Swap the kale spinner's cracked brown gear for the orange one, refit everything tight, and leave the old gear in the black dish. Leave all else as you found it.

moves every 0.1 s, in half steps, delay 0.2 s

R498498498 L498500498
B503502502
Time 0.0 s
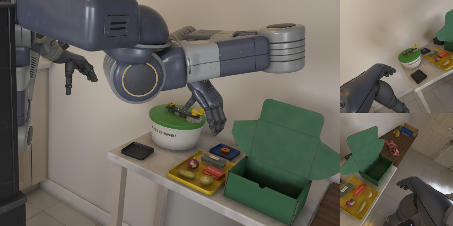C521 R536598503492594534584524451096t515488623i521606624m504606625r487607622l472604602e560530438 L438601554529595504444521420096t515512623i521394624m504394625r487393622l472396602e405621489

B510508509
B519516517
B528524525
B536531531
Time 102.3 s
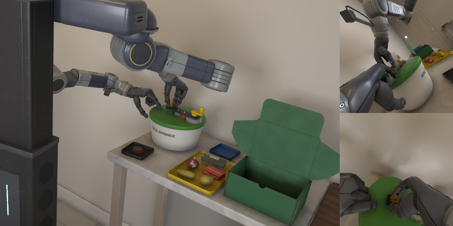C521 R519632618500600501587500549021t516528624i524563626m507563625r490543555l478542551e542577544 L500646623562575476431566528039t515490624i515415625m506456574r490460566l479461559e402611590

R498502498498602500500e437510567
R498502496498600500500e447478564
R498500498500600498500e451458562
R498500498500602498500t500514496m499492497e454452554
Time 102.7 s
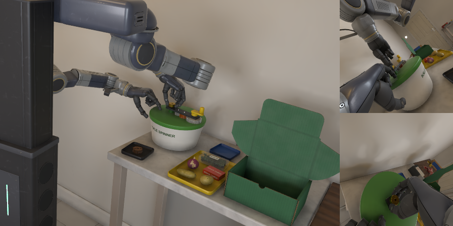C521 R519632617500600500597500474020t516527624i524562626m507563625r490543555l478542551e530577559 L500646623562575476431566528039t515490624i515416625m506456574r490460566l479461559e402611590

R498500498500592500500t500510498i499495498m499495498e458454544
R498500500500560502500t500503500i500498500m500498500 Li501517499
R498500498500516502500t500499500i500501500m501501500e492488508
R498500498500460500500t501498500i500502500m501502500
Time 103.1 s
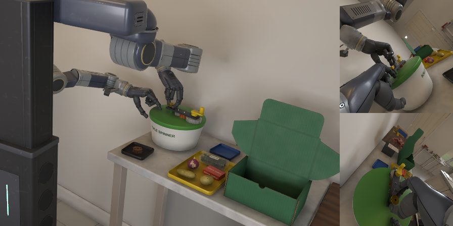C521 R519632617501600500557499418021t516527624i524563625m506563625r490543555l478542551e522569567 L500646623562575476431566528039t515490624i515416625m506456574r490460566l479461559e402611590

R500500500502416500500t500497500i500503500m500503500
R502500500500400500500t500496500i500505500m500505500e547476468
R502498500500398500500i499507500m500506500r500499502l500499501
R500498498500400500500t499498500i500505500r500498506l501498505e554466454
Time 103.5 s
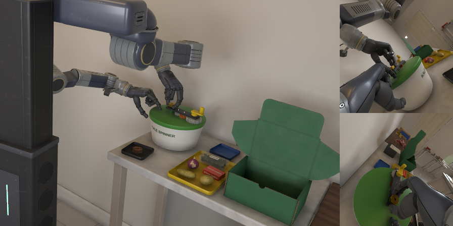C521 R519632617500600500583500444027t516524625i524566626m507566626r490543555l478542551e529565563 L500646623562575476431566528039t515490624i515416625m506456574r490460566l479461559e402611590

R500500498500400500500t499500500m499502500r500498504l500499504
R500500500500398500500r500498506l500499503e550466444
R498498500500398500500r500499505l501498503
R498498498500400500500l501499503e549468426
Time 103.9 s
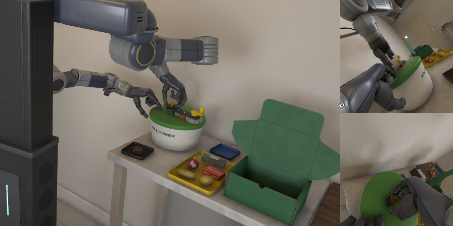C521 R519632617500600500598500519035t515522625i524572626m506571626r490541560l478540555e541558552 L500646623562575476431566528039t515490624i515416625m506456574r490460566l479461559e402611590

R498500498500400500500r500500502 Li502517500
R500500500500400500500r500500501l500500501e537470424
R500498500500404500500r500500501l500500501
R500498502500424502500l500500501e512468462
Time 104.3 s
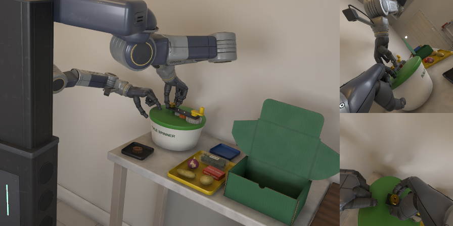C521 R519632617501600499557500582035t515522625i524572626m506571626r490540565l479539558e550551535 L500646623562575476431566528039t515490624i515416626m506456574r490460566l479461559e402611590

R500500502500442502500e499454488 Li501516499
R500498502502450502500 Li501516498
R500496502502452500500
R502498502500456500500
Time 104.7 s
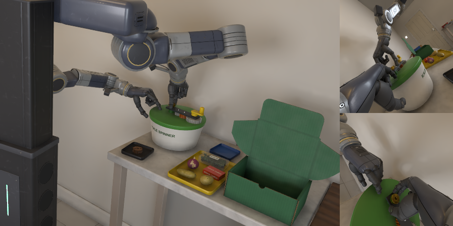C521 R519632617501600499506501600035t515522625i524572626m506571626r490540566l478539559e551542530 L500645623562575476431567528039t515490624i515416626m506456574r490460566l479461559e402611590

R500498502500458500500e513544483
R498500502500458500500e522586465 Li501515499
R498500500500456500500e515596467
R498500500500452500500e503600482
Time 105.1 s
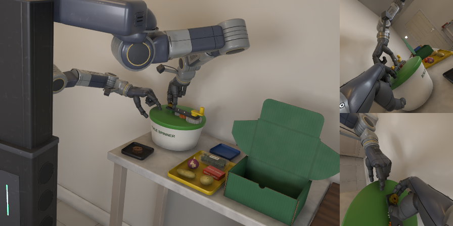C521 R520632617500600500473500596035t515522625i524572626m506571626r490540566l478539559e553550526 L500646623562575476431566528039t515490624i515416625m506456574r490460566l479461559e402611590

R498498500500436500500e490612498 Li502515499
R500500498500422500500e479596523
R498502498500410498500
R496500500500402498500t500503500i500496500m500497500 Li501515499
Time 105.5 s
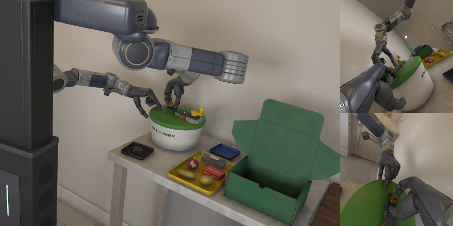C521 R520632617500600500436500577035t515522625i524572626m506571626r490540566l478539559e552572525 L500646623562575476431566528039t515490624i515416625m506456574r490460566l479461559e402611590

R496500500500398500500t500506500i500493500m500494500e458492598
R498500500500398500500t500506500i500493500m500494500
R498498500500424498500t500505500i500493500m500494500 Li501514499
R498498498500462498500t500505499i500497499m500499499
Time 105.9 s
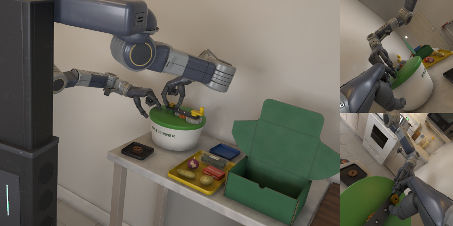C521 R519632617500600500401500514026t515526625i524567626m506567626r490540566l478539559e543572545 L500646623562575476431566528039t515490624i515416625m506456574r490460566l479461559e402611590

Ri499497499m500498499
Rt500510497i499495498m500496498r500500498l501501498 Li501515499
Rt500515495i499492497m500493497r500500497
R500498500498498500500t501514496r500500497l501501497
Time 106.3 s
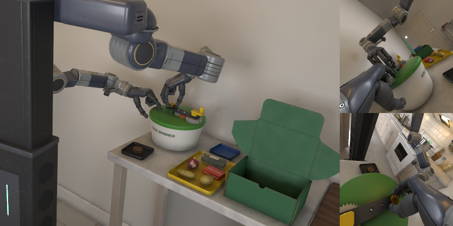C521 R519632617500600501401500487022t516528625i524565626m506565626r490540566l478539559e540571549 L500646623562575476431566528039t515490624i515416625m506456574r490460566l479461559e402611590

Rt501514496i499492498m500492497r500500497
Rr500500497l500500498
Rr500500497l500500498
hold
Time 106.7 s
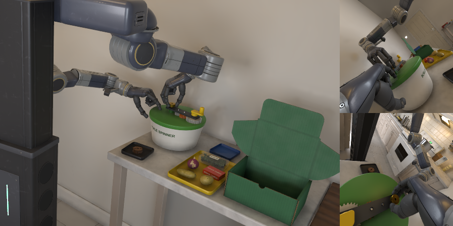C521 R519632617500600500401500486020t515529624i525564625m506565625r490540562l479540556e540571550 L500646623562575476431566528039t515490624i515416625m506456574r490460566l479461559e402611590

R498498498r500501497l500501498
hold
hold
R500498498500544498500r500501498l500501498e530502457
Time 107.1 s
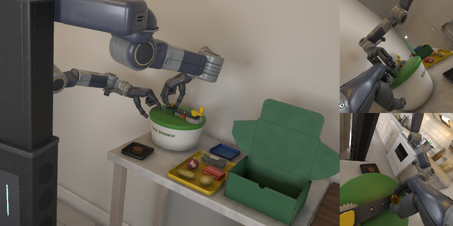C521 R519632617500600500401500487020t515529624i524564626m506565625r490541558l478541553e540571550 L500646623562575476431566528039t515490624i515416625m506456574r490460566l479461559e402611590

R500498498500586498500
R500496496502602500500
R500498498502602500500i498492498r499501499e538508408 Li500516500
R500498500502596500500 Li501516500
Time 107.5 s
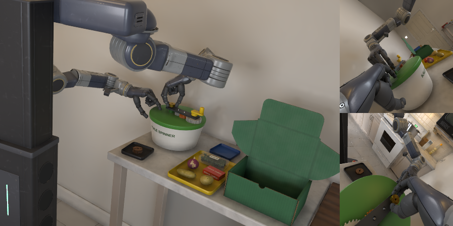C521 R519632617501600500407501537020t514530624i525563626m506565625r490542556l478542551e548574535 L500646623562575476431566528040t515490624i515415625m506456574r490460566l479461559e402611590

R500498500502590500500e525470441 Li501516500
R500498500502582500500
R502498500500572500500t504513496r500501500
R502498500500566500500e506468494
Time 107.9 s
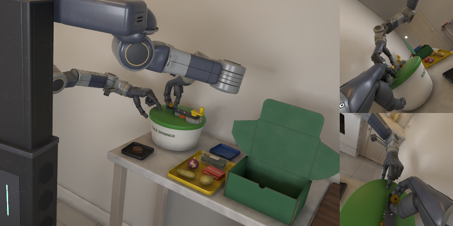C521 R519632617501600500450501587020t514530624i524564626m506565625r490542556l478542551e553568522 L500646623562575476431566528040t515490624i515415626m506456574r490460566l479461559e402611590

R500498498500564500500
R500498498500564500500
R500498498500566498500
R500498500500572498500 Li501516499
